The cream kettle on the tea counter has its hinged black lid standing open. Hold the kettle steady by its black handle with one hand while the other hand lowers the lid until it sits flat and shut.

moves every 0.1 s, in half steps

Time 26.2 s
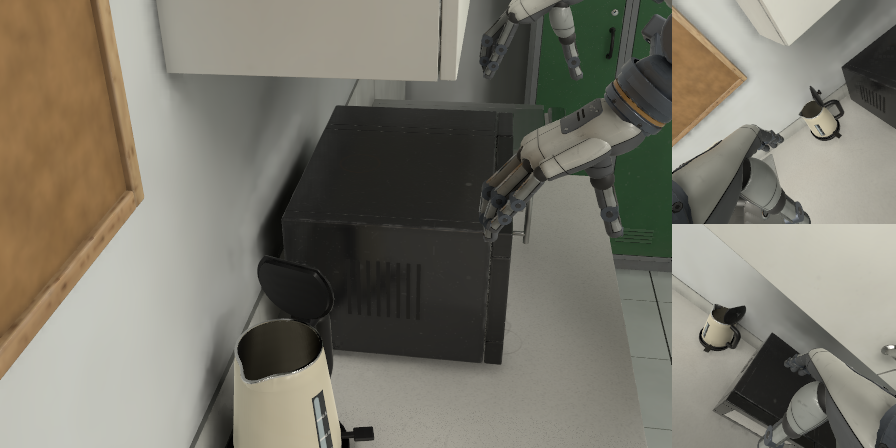C531 R563599519500600500402500519096t515488623i521606624m504606625r487607622l472604602e619580569 L549604425499600499598501481096t515512623i521394624m504394625r487393622l472396602e620574374

hold
R500504500 L500504500
R500512500e500512500 L500512500e500512500
R500524500e500524500 L500524500e500524500
R500534500e500536500 L500536500e500536500
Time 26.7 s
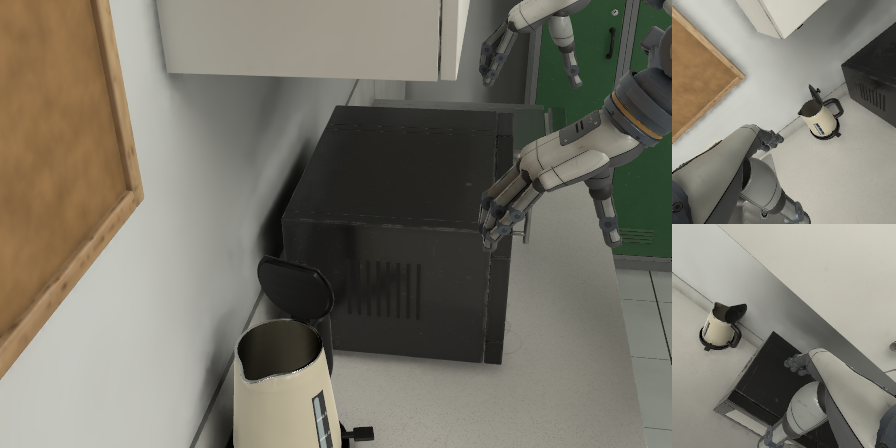C531 R563603519500600500402500519096t515488623i521606624m504606625r487607622l472604602e619582569 L549608425499600499598501481096t515512623i521394624m504394625r487393622l472396602e620576374

R500542500e500542500 L500544500e500542500
R500552500e500548502 L500554500e500548498
R500552500e500546502 L500550500e500546498
R500546500e500542502 L500544500e500542500
R500540500e500540500 L500540500e500540500
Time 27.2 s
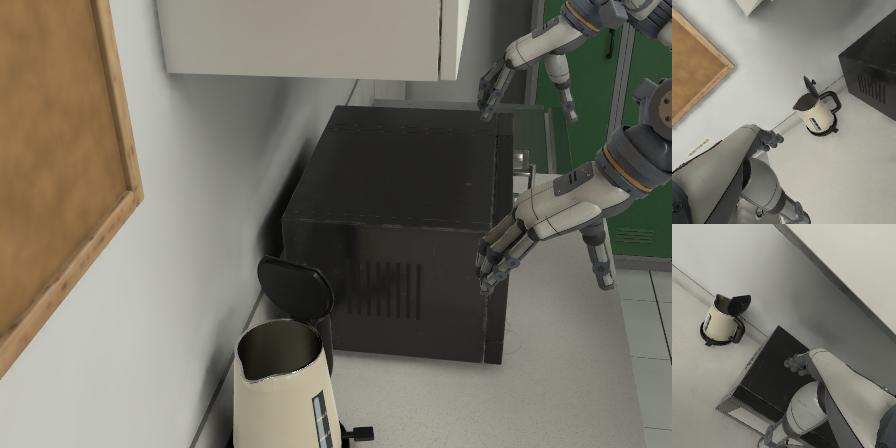C531 R563616519500600500402500519096t515488623i521606624m504606625r487607622l472604602e619594570 L549621425499600499598501481096t515512623i521394624m504394625r487393622l472396602e620588373

R500536500e500540500 L500536500e500540500
R500538500e500540500 L500538500e500540500
R500542500e500540500 L500540500e500540500
R500540500e500540500 L500540500e500540500
R500538500e500540500 L500538500e500540500
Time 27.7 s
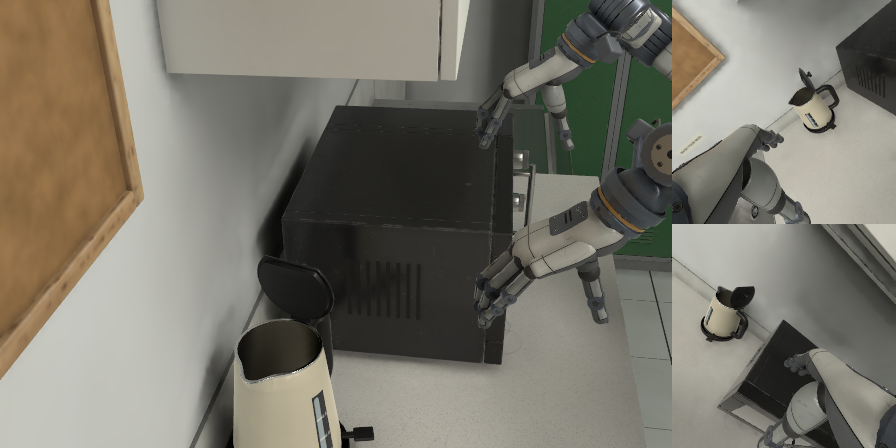C531 R563627519500600500402500519096t515488623i521606624m504606625r487607622l472604602e619605570 L549632425499600500598501481096t515512623i521394624m504394625r487393622l472396602e620600373

R500538500e500540500 L500540500e500540500
R500538500e500540500 L500538500e500538500
R500540500e500540500 L500540500e500540500
R500540500e500540500 L500540500e500540500
R500538500e500538500 L500538500e500540500
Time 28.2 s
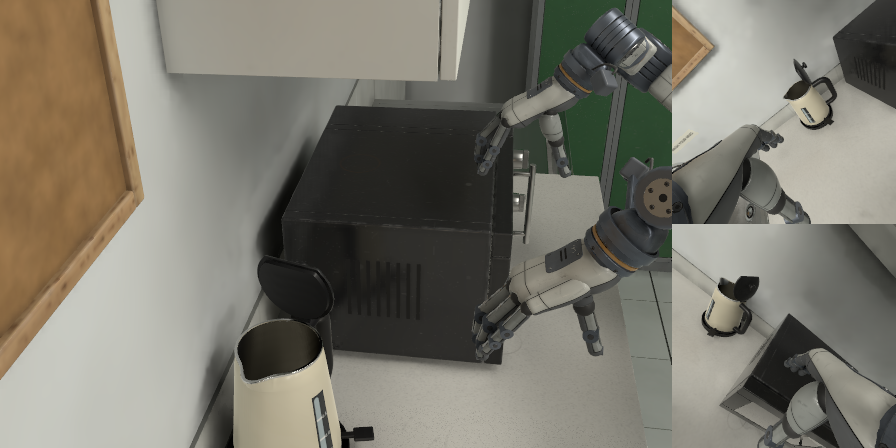C531 R563638519500600500402500519096t515488623i521606624m504606625r487607622l472604602e619616570 L549642425499600499598501481096t515512623i521394624m504394625r487393622l472396602e620610373

R500538500e500538500 L500538500e500538500
R500534500e500536498 L500534500e500536502
R500524500e500532496 L500524500e500532504
R500512500 L500510500
R500502500
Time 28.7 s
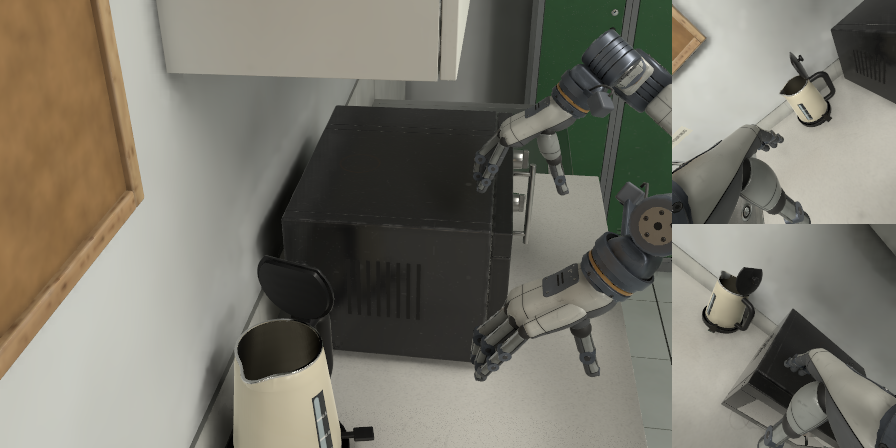C531 R563644519500600500402500519096t515488623i521606624m504606625r487607622l472604602e619625569 L549649425499600500598501482096t515512623i521394624m504394625r487393622l472396602e620619374

L500500500
hold
hold
R491502493498502504500t500502501i500498501m500498500r500498500l500498501 L500502498503504508500t500498501i500502501m500502500r500502500l500502501
R482500486497506508500t500512501i500488501m500488500r500488500l500491505 L499504494506508516500t500489501i500512501m500512500r500512500l500509505
R474500478495508513500t500511501m500488500r500488500l500492504 L499504488508512521500m500512500r500512500l500508504
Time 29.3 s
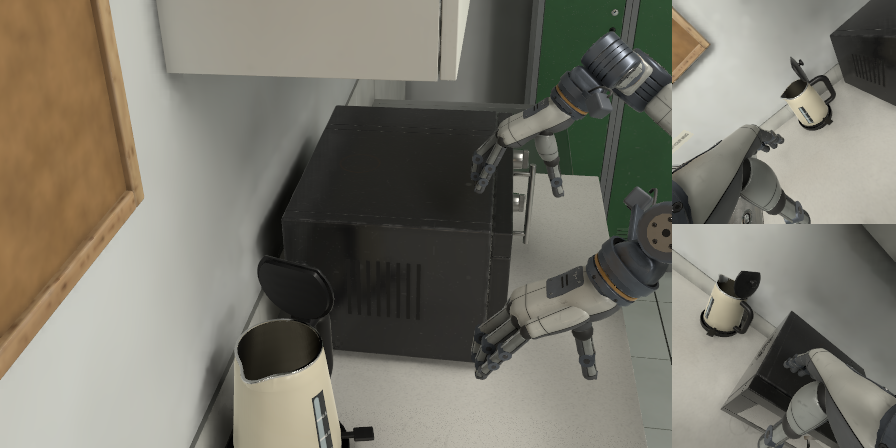C531 R561644518497600499402497521094t515492624i521601626m504602625r487602622l472601604e618624568 L549649425494600502597507479094t515508624i521399626m504398625r487397622l472399604e621623371

R467502475494510517500t500513500i500488500m500488500r500489500l501493503 L499506486511516525500t500487500i500512500m500512500r500512500l500507503
R465504473492512519500t500503500i500499500m500499500l501495502 L499506488511516529500t500488500i500511500m500512500r500512500l501511503
R463506472492512519500t500517501i500492501m500495500r500494500l500496502 L497504490511516531500t500487500i500512500m500512500r500512500l500513502
R463506472492510517500t500506500i500498500m500499500 L495504490509514531500t500486500i500511500m500512500r500512500l500511500
R463506472492510517500t501520499i500490500m500494500 L495506492509514531500t500488500i500511500m500512500r500512500
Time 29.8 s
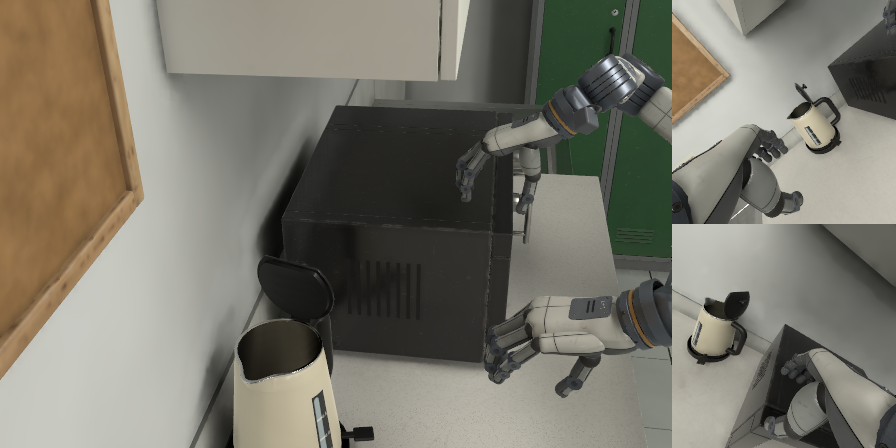C531 R551645510481598493406484531063t515511625i521588626m504591625r488589622l473590609e613625565 L547650422468594514588535467054t515488624i521419626m504418625r488418622l473420610e623648364

R463508474492512519500t500495499i500500499 L493506495509516531500t500490500i500512500m500512500r500512500l499508499
R463510474492512519500m500497500 L491506493507514531500t500491500i500506500m500507500r500507500l499505500
R465512473492512519500 L489504495505514532500t500498500i500506500m500505500r500505500l500505500
R463512476494512517500i500501500 L488504497505514532500t500497500m500504500r500503500l500504500
R463514476494510517500 L486504499505512532500t500497499i500503499m500502499
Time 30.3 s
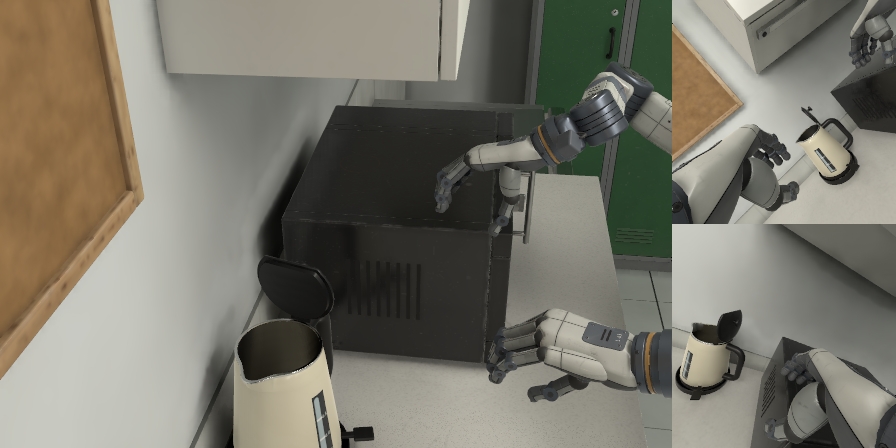C531 R540647503463593490415471543066t515507624i521587625m504587625r488588622l472590609e607626559 L544650421444579526568561459031t515477624i521431626m504431625r488430622l472428609e623674367

R463514476492510519500 L484504502503512532500t501485497i500508498m500504499
R463514476492512519500 L480502506501512532500t500496499i500503499m500501499
R461516476492512519500 L477502508501512534500t501490498i500506499m500503500
R461516476492512519500 L471500513499512534500t499507502i500496501m500499501
R464518479494512517500 L466498519495510535500
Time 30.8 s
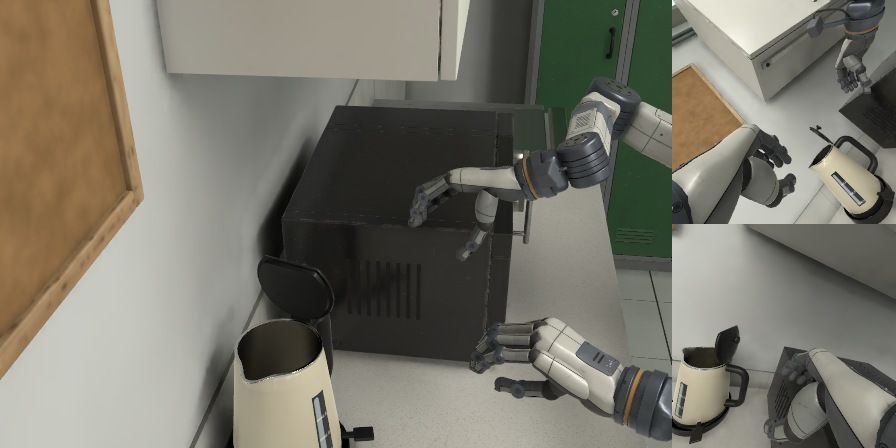C531 R529651496447584488426460554066t515506624i521587625m504587625r488588622l472590609e601630552 L537650423426558534541579454016t516467623i521437624m504434625r488431622l472430609e624688374

R464518481494512517500 L459496528491510533500i500495501
R462520482492510519500 L453494537487508531500m500499500
R462520482492510519500 L446490546481508530500
R462520482492512517500 L439486554477508526500
R462522484492512517500 L434482561474508521500
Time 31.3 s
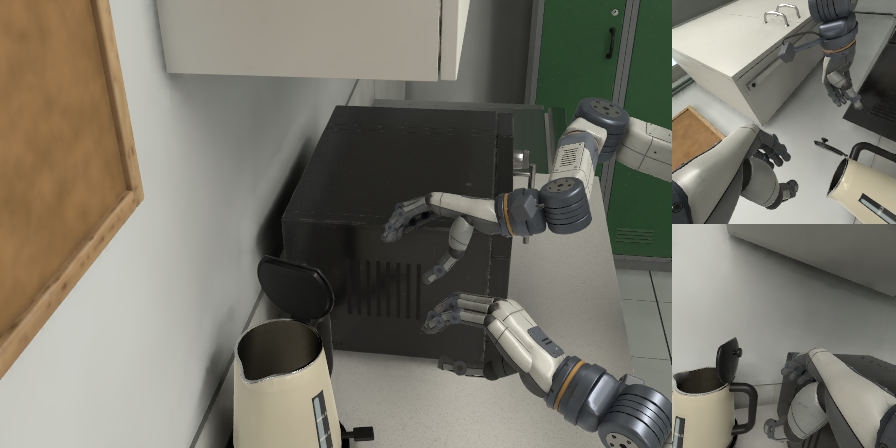C531 R518656491432573489440453565066t515506624i521587625m504587625r488588622l472590609e595635543 L523647434415541534514579440027t515474625i521432625m504432625r488431622l472430609e612686377

R464522485494512519500 L430480565472508517500
R465524487494512519500e486512461 L429480571467508513500
R463524490492510517500e490502461 L429480573467508511500
R463522492492510517500e490506459 L429480573467510507500
R463524494492512517500e487520455 L427480574466512505500
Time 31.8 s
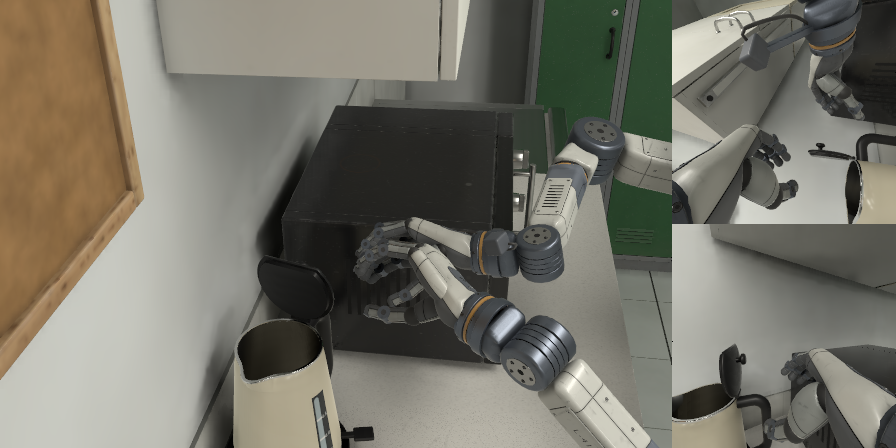C531 R507661488420560493455449574066t515506624i521587625m504587625r488588622l472590609e591639532 L503641453413540529500558419027t515474625i521432625m504432625r488431622l472430609e588676392

R463524494492512517500 L427480574469516507500
R463524496494510517500 L431484571471518509500
R468522499496510517500 L440488562477518510500
R474520501495510515500 L451492549483518512500
R482514500495506511500 L465498532489514509500
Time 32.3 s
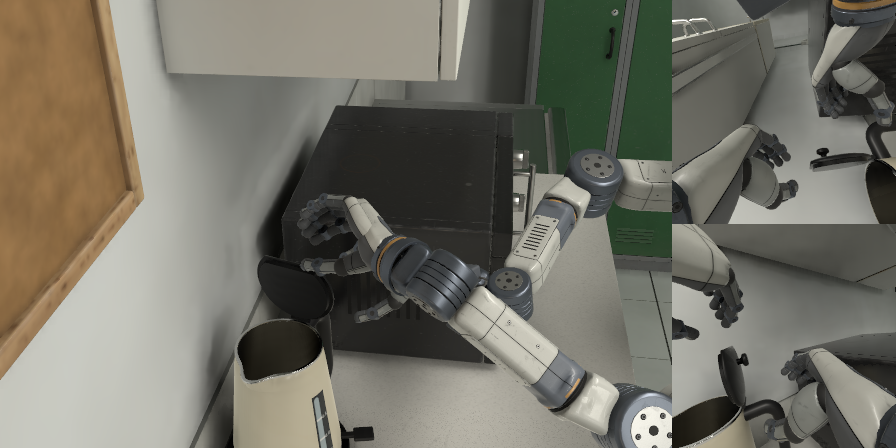C531 R498667488411546498471448580066t515506624i521587625m504587625r488588622l472590609e589647521 L486637470414540532483536408027t515474625i521432625m504432625r488431622l472430609e574660415

R488510499497504506500 L478500518495510509500
R494504501 L491500509
hold
R500500500 L500500500
hold
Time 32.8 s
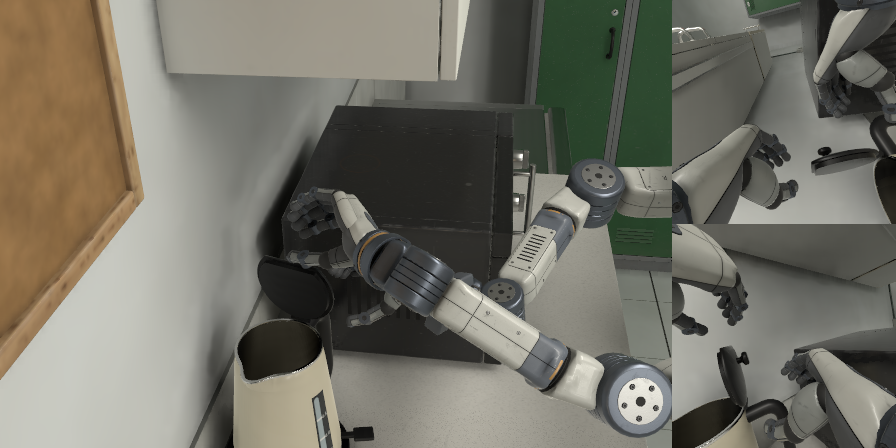C531 R496668487410544499474448582066t515506624i521587625m504587625r488588622l472590609e589649518 L483637472414537535477533408027t515474625i521432625m504432625r488431622l472430609e573656419

R498502500t500506500i500495500m500495500r500495500l500495500
R488514505
R479528508t500506500i500495500m500495500r500495500l500495500
R469540511t500505500i500495500m500495500r500495500l500495500
R465544512t500504500i500495500m500495500r500495500l500495500
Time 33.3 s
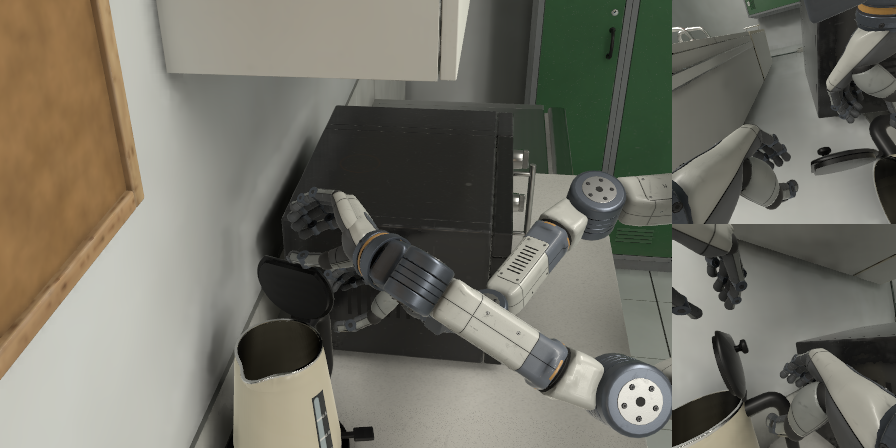C531 R491674489410544499474448582051t515514624i521580625m504580625r488581622l473581609e589652515 L483637472414537535478533408027t515474625i521432625m504432625r488431622l472430609e573656419

R467536511t500504500i500495500m500495500r500495500l500496500
R475526509t500504500i500495500m500495500r500495500l500495500
R482518506t500504500i500495500m500495500r500495500l500495500
R488514503t500504500i500495500m500495500r500495500l500495500
R494506503t500504500i500495500m500495500r500495500l500495500
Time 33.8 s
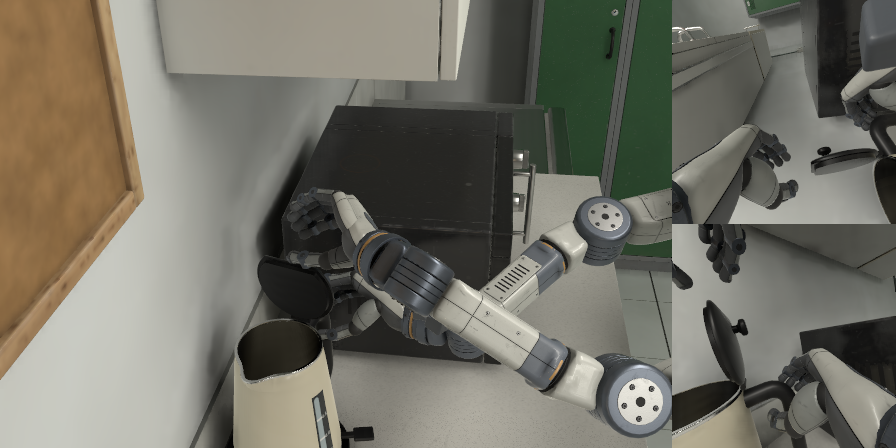C531 R486680491410544499474448582038t515520624i521572625m504572625r488573622l472574609e590659508 L483637472414537535478533408027t515474625i521432625m504432625r488431622l472430609e573656419

R498502500t500504500i500495500m500495500r500495500l500495500
Rt500504500i500495500m500495500r500495500l500495500
Rt500504500i500495500m500495500r500495500l500495500
Rt500504500i500495500m500495500r500495500l500495500
Rt500504500i500495500m500495500r500495500l500495500
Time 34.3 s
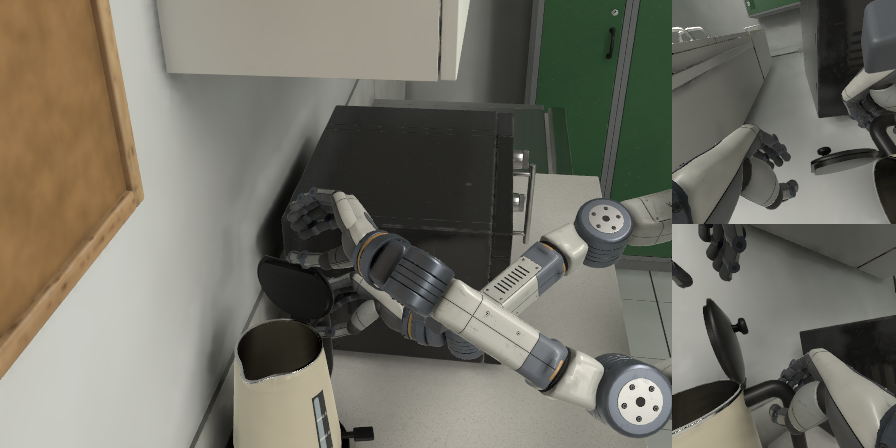C531 R485680491410544499474448582024t515525624i521564625m504564626r488565622l472566609e590659507 L483637472414537535477533408027t515474625i521432625m504432625r488431622l472430609e573656419

Rt500504500i500495500m500495500r500495500l500495500
Rt500504500i500495500m500494500r500495500l500495500
Rt500504500i500500499m500499500r500495500l500495500
Rt500504500i500501499m500501499r500495500l500495500
Rt500505500i500501500r500495500l500494500
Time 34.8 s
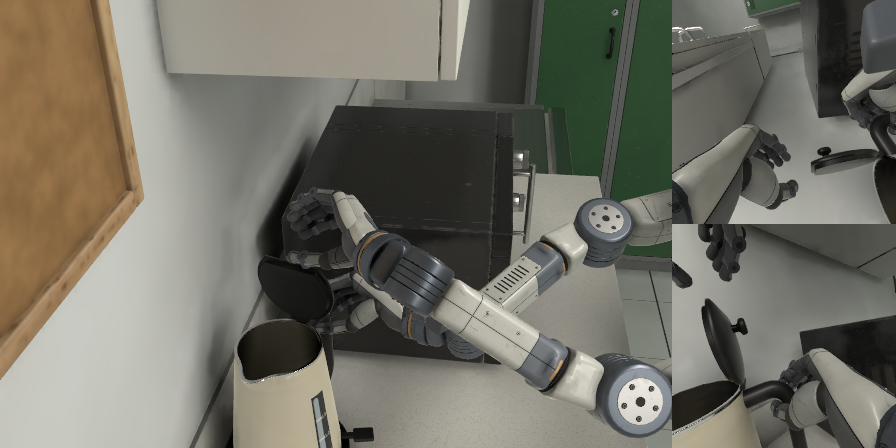C531 R485680491410544499474448582016t516531624i521563625m504562625r488557622l472558609e590659507 L483637472414537535477533409027t515474625i521432625m504432625r488431622l472430609e573656419

R500500500t499505500i500501500r500494500l501494500 L500502500
Rt500501500r500497500l500498500 L500514500
Rt500508497i500497499m500497499r500502499l500505500 L498530500498498500500
Rt501517494i500492498m500495498 L498538502
Rt502522492i499489497m500494498r500501499 L501538506
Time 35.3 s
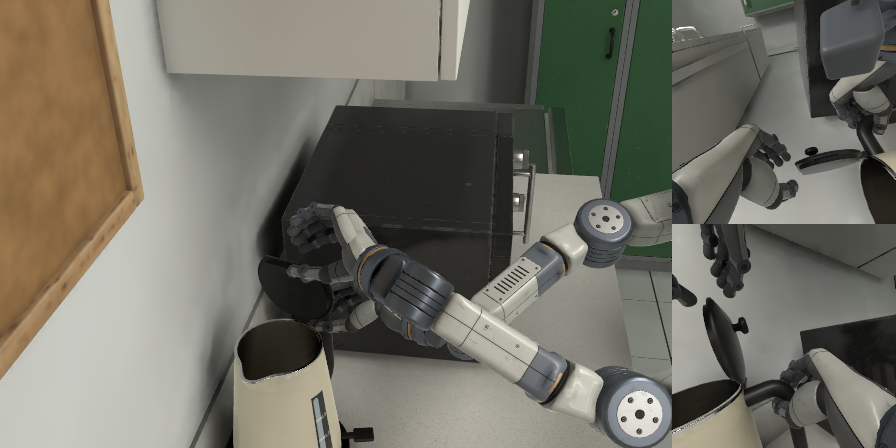C531 R485680491410544499474448582011t515535624i521561625m504561625r487558621l472559609e590659507 L482644473414538534478533408027t515474625i521432625m504432625r488431622l472430609e573660419

Rt501517494i499492497r500498499 L502528504498500500500
Rt501514496i500493498 L502518502
Rt501516494i500492497l501499500 L500508496506500497500
Rt501514495i500493498 L495506488513500493500
Rt501513495i500494498 L490506483519500490500
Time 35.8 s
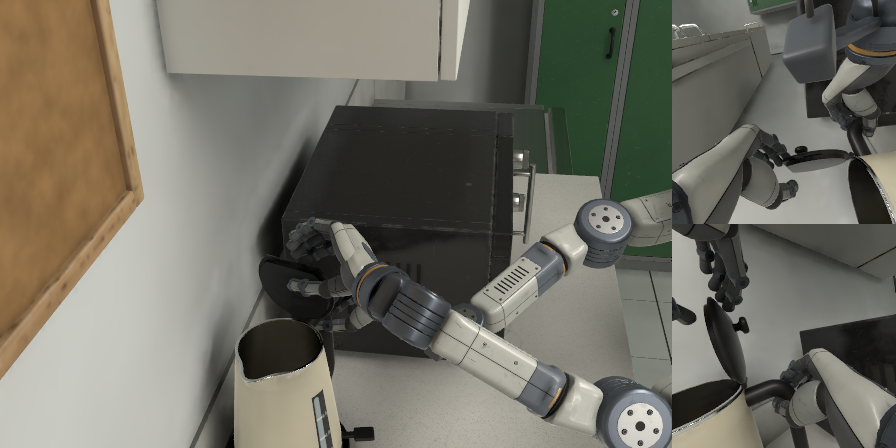C531 R485680491410544499474448582010t515536623i521560624m504561625r487557621l473559609e590659507 L482648471415539536480539410027t515474625i521432625m504432625r488431622l472430609e574664418

Rt501512496 L490504481521500488500
L492504483521500488500
L492504485517500490500
L495504490510500495500
hold
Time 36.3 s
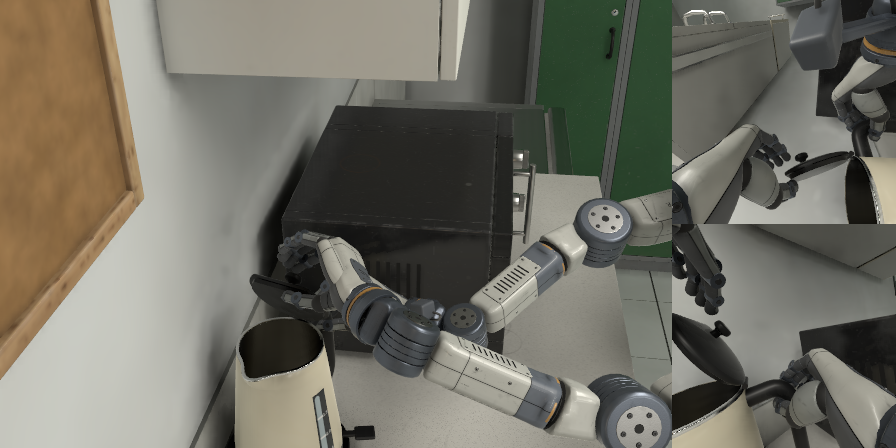C531 R485680492410544499474448582009t515536623i521560624m504560625r487557621l473559609e590659507 L480649468418540542483553417027t515475625i521432625m504432625r488431622l472430609e574664419

Rt502514495i499493498
Rt503516494i499492497m500495498r501498499
Rt503518493i499491497m500494498r501497499 Lt500505500i500494500m500494500r500495500l500494500
Rt503513495i500493498m500496498 L500510498t500514500i500485500m500486500r500488500l501488500
Rt503509497i500496499m501498499 L500520496496500502500i500487500m500487500r500488500
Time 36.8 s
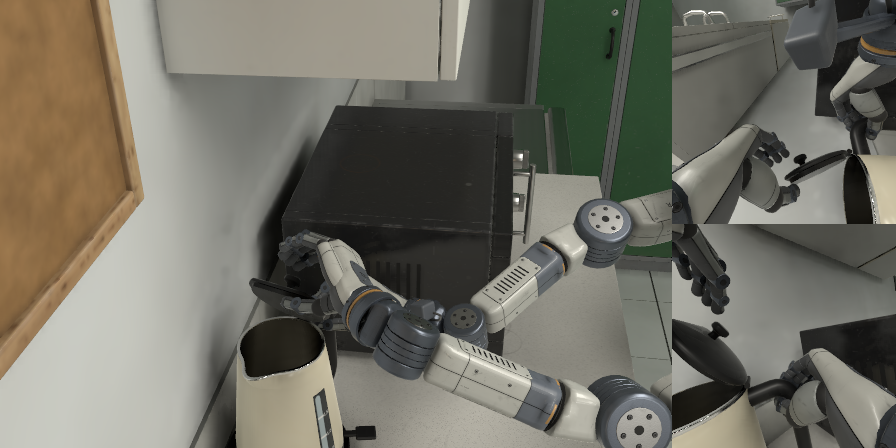C531 R485680491410544499474448582004t514539622i521558624m504558624r488557621l473559609e590659507 L480650468418540541483552416046t514483625i521422625m504423625r488423622l473421609e574665419

Rt503508498i500496499 L497530492492500505500r500491500l500494500
Rt503510497 L495536486489500507500l500496500
Rt503512496i500494498m500498499 L492538485487500507500
Rt503509498i500496499 L492536485487500507500l500498500
Rt503511496i500495498 L495538486487500507500
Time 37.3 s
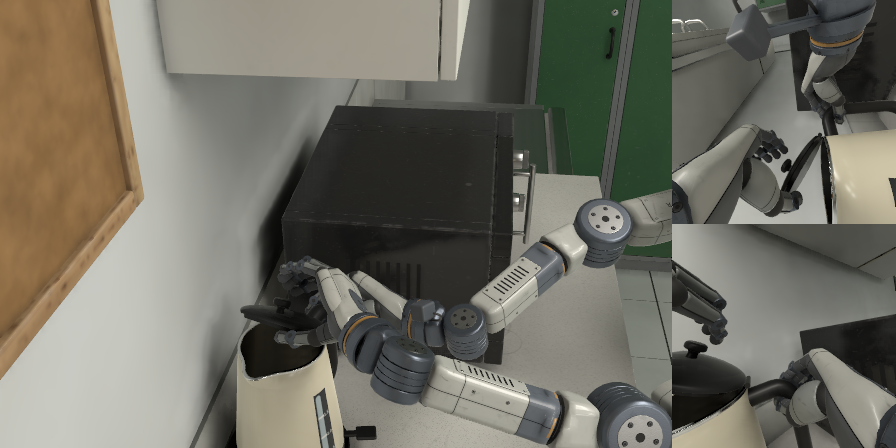C531 R485680491410544499474448582004t515539623i521558624m504558624r488557621l473559609e590659507 L478660464416539537480541411056t514489625i521418625m504418625r487417622l473415609e574667418

Rt503512496r500496499 L495540486486498505500
Rt503514495i499494498m500497499 L497536490488498505500
Rt503514495i499493498r501496498 L497528494490500505500
Rt503515494m500496499r501495498l500499500 L495516488
Ri500492497 L490504483
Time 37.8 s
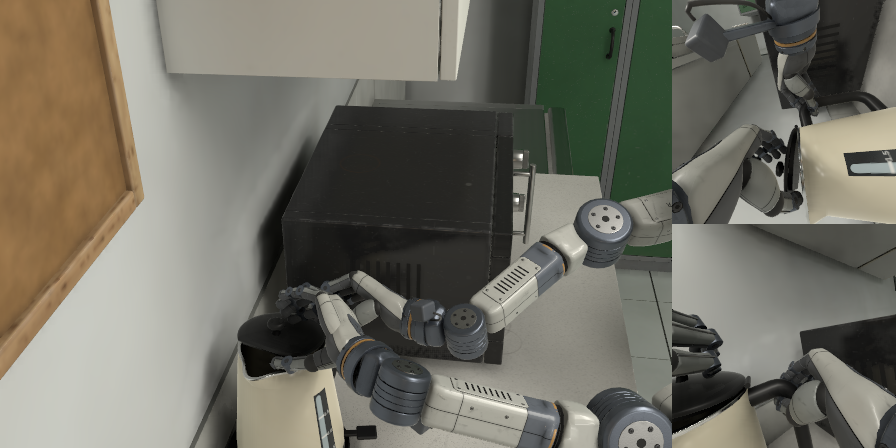C531 R485680491410544499474448582002t515539623i520557624m504556624r488556621l473558609e590659507 L476667461414538534479533408056t515489625i521418625m504418625r487417622l473415609e575669418

Rr500496498 L490498479
Rt504515495 L492492483
Rm500498499 L497480492
L502466504
Rl500499500 L510474519
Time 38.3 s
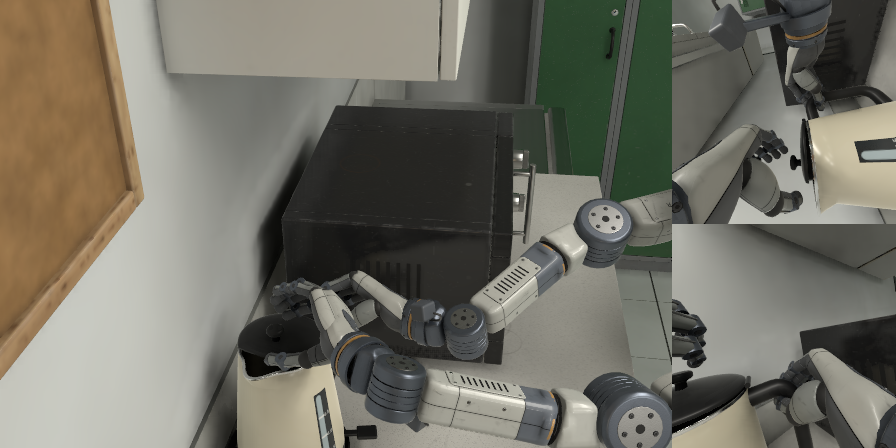C531 R485680491410543499474448582001t515540623i521557623m504556624r487556621l473558609e590659507 L475662459414538534479534408056t515489625i521418625m504418625r487417622l473415609e574664418

Rt504516494m500497499 L515492529
L512510521
L507518507
Rm500498499 L504522500
L502520500
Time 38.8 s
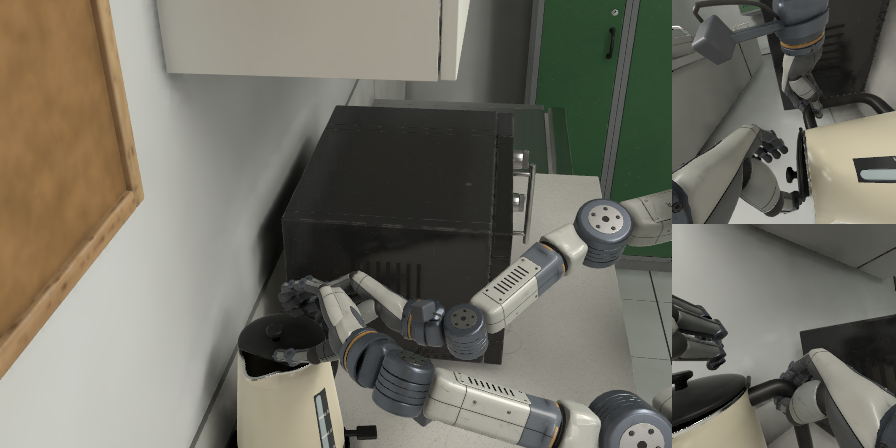C531 R485680491410543499474448582001t515540623i521557623m504555624r487556621l473557609e590659507 L478666463414538534479533408055t513488625i521418625m504418625r487417622l473415609e575670418

L502516500
L502516500t503501500
L500514500
Lt506502500
Rt504515494 Lt508503500
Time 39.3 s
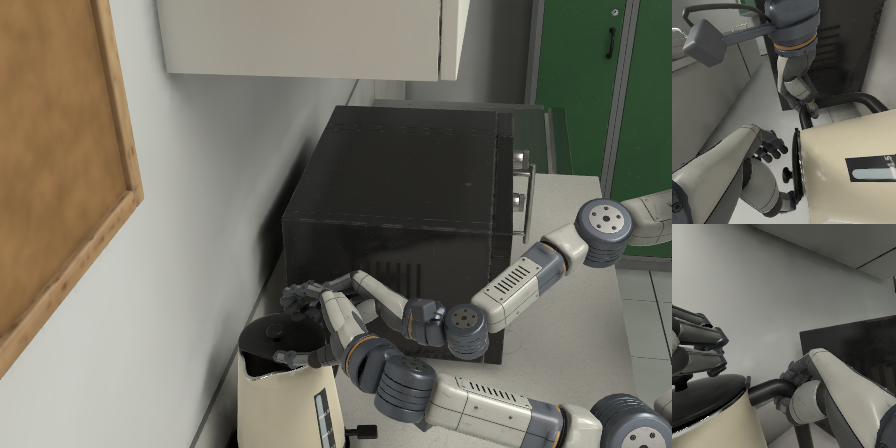C531 R486680491410543499474448582001t515540623i521557623m504555624r487556621l473557609e590659507 L478667463414538533479533408054t510487624i521418625m504418625r487417622l473415609e575671417

Lt509503500
Rr501495498 L500508502t510503500
L500500502t510504501
Ri499492498 L502494502t511504501
Rt503514495 L505494508
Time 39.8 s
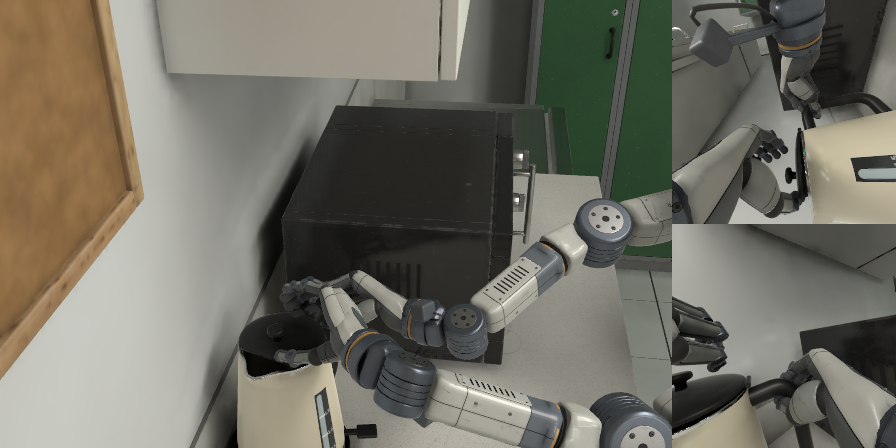C531 R485680491410543499474448582001t515540623i521557624m504555624r488557621l473557609e590659507 L478666463414538533479533408057t515490624i521418625m504418625r487417622l473415609e575670417

L507500513e503504492
Rt504514495 L507510511e505510493
Rt504515495m500497499l500499500 L507520507t507497500
L505526506
Ri500491497 L503528506t510495500
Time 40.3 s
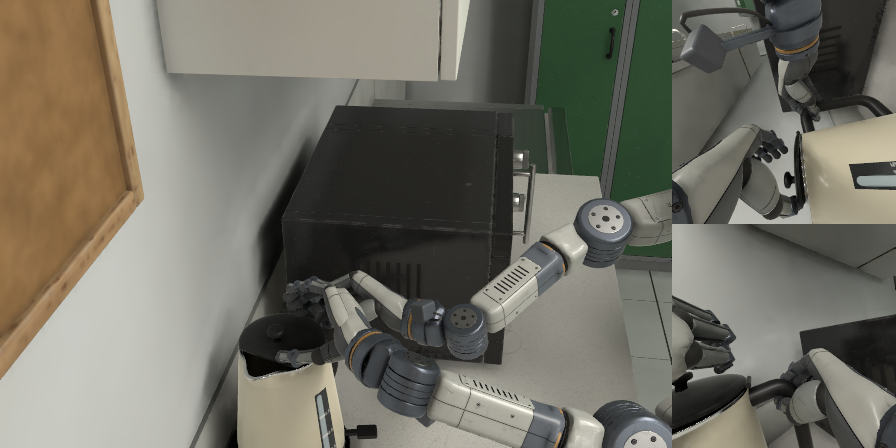C531 R485680491410543499474448582001t515540623i520557624m504555624r488557621l473556609e590660507 L479667464413537533479533408060t511493624i521418625m504418625r487417622l473415609e576672416

Lt512494500
Lt514494501
Lt515493501
Lt516493501
Rt503512496i500493498m500498499r501496498 L503514506t516492500
Rt501504499i500498499m500499500r500499499 L502502504t517492500
R502496498t500499500i500501500m500501500r500501500l500501500 L502488504t518491499
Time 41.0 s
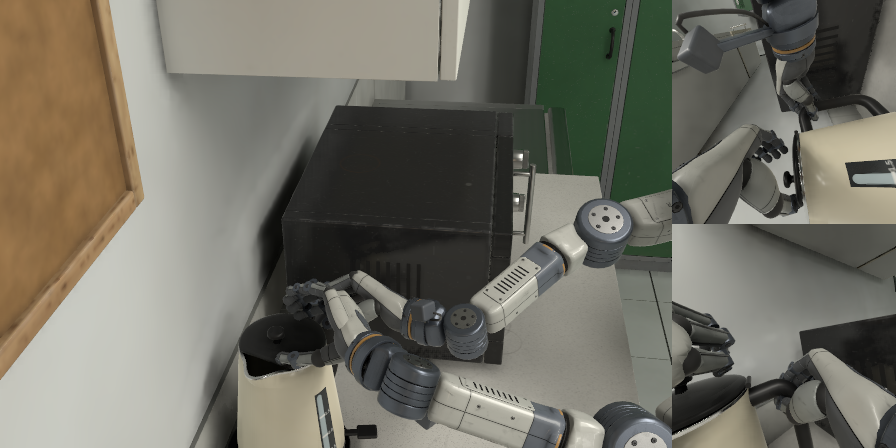C531 R485680491410543499474448582001t515540623i521557624m504555624r488557621l473556609e590660508 L479668464413537533479532408058t511491624i521418625m504418625r487417622l473415609e576672416

Rt500497500i500503500m500503500r500503500l500504500 L504472498
Rt501495500i500505500m500505500r500505500l500506500 L507460489t513490499
R504500500t501481500i500517500m500514500r500512500l500516500 L506454479t504494500
R504500500t502465499i500526501m500526501r500527500l499524501 L503454472t491503501
R506498501t501471500i500523501r500522501l499524500 L503458470t488506501
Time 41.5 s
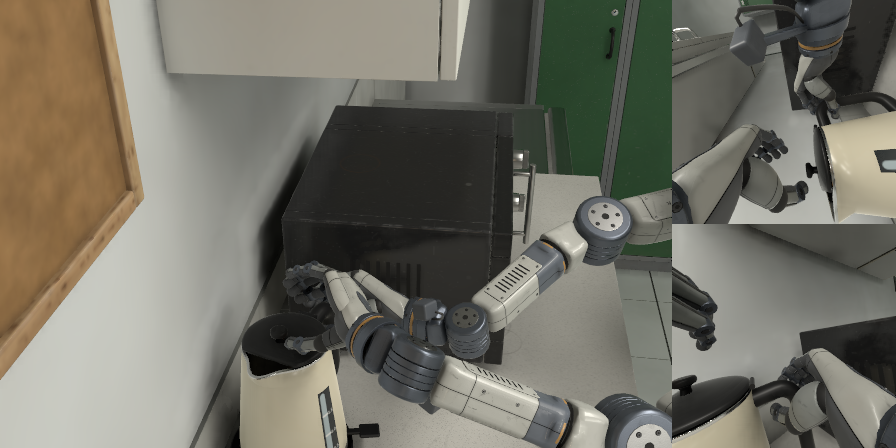C531 R486680491410543499474448582026t515527624i521569625m504566624r487567621l472568610e590659508 L480658461414538534479533408049t527482624i521418625m504418625r487417622l473415609e575667414

R512492501t500485500m500517500r500515500l500517498 L503458468t490505500
R522482496i500505500m500508500r500506500l501508498 L503460466t495503500
R531470493l501504499 L503462466
R543454488 L503462466
R553438483e500454542 L503462468
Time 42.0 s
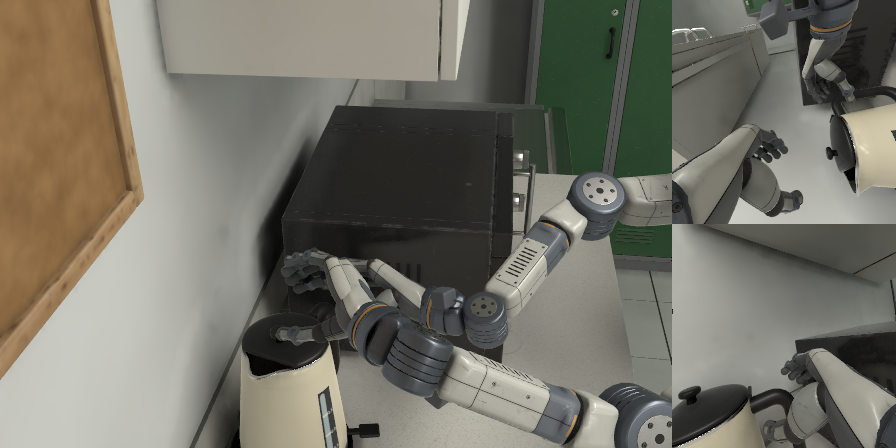C531 R492675490410543499474448582068t515505624i521588626m504588625r487588622l472591609e589651516 L480648452414538534479534408055t515489625i521418625m504418625r487417622l473415609e575660411

R552426481e501458534 L503466474
R548424481e502464524 L502474482
R537438484e503470514 L501486490
R527452489e503476508
R514474497
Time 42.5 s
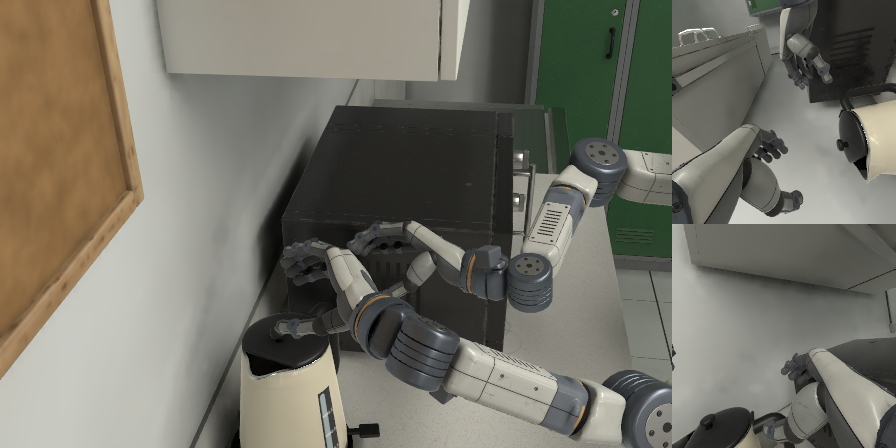C531 R505656485410544499474448582068t515505624i521588626m504588625r487588622l472591609e590641522 L481641446414538534479534408056t515489625i521418625m504418625r487417622l473415609e575655410

R504492500
hold
hold
hold
hold
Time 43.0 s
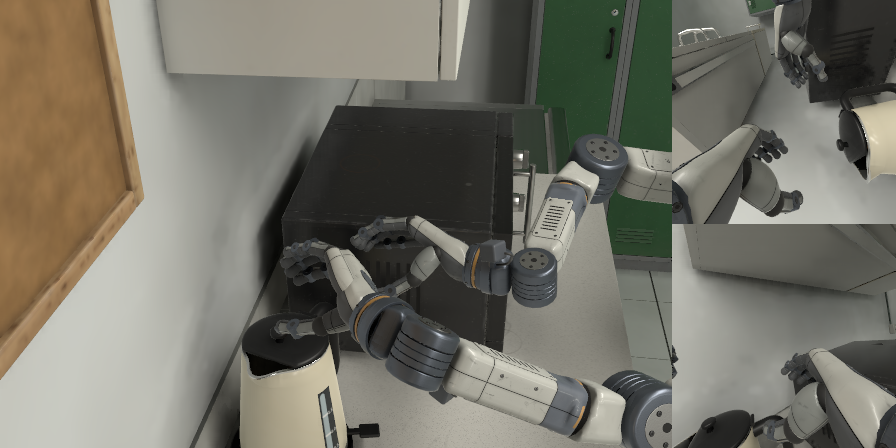C531 R505655485410544499474448582068t515505624i521588626m504588625r487588622l472591609e590641523 L481641446414538534479534408056t515489625i521418625m504418625r487417622l473415609e575655410

hold
hold
hold
hold
hold
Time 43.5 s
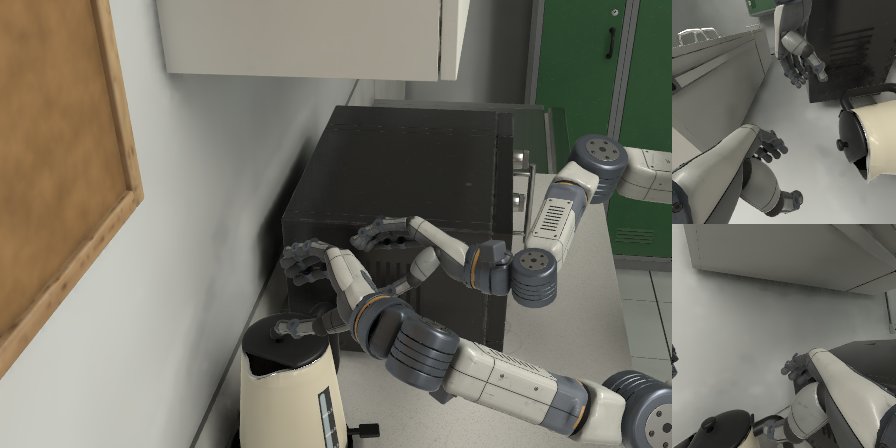C531 R505655485410544499474449582068t515505624i521588626m504588625r487588622l472591609e590641523 L481641446414538534479534408056t515489625i521418625m504418625r487417622l473415609e575655410

hold
hold
hold
hold
hold
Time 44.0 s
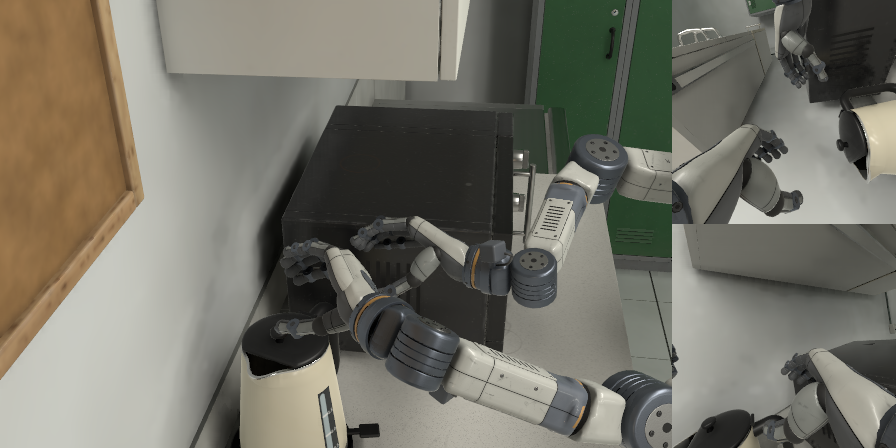C531 R505655485410544499474449582068t515505624i521588626m504588625r487588622l472591609e590641523 L481641446414538534479534408056t515489625i521418625m504418625r487417622l473415609e575655410

done
